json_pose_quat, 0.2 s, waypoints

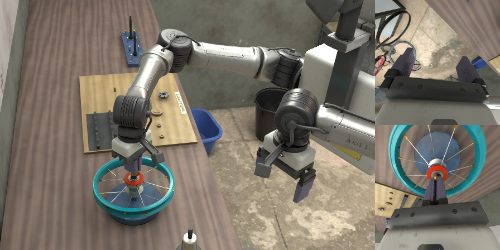R 631 -227 992, 0 0 -100, 97 24 0, 3. L 500 136 1140, 0 0 -100, 0 -100 0, 94. Base. Camera 1157 561 1830, -54 -60 -60, -77 64 5
{"right": {"position": [0.631, -0.227, 0.992], "rotation": [0.000, 0.617, 0.787, -0.001], "gripper": 0.003}, "left": {"position": [0.500, 0.136, 1.140], "rotation": [0.000, 1.000, 0.000, 0.000], "gripper": 0.094}, "base": [0.000, 0.000, 0.000]}

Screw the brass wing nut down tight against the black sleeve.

{"right": {"position": [0.632, -0.227, 0.992], "rotation": [0.000, 0.684, 0.730, -0.001], "gripper": 0.000}}
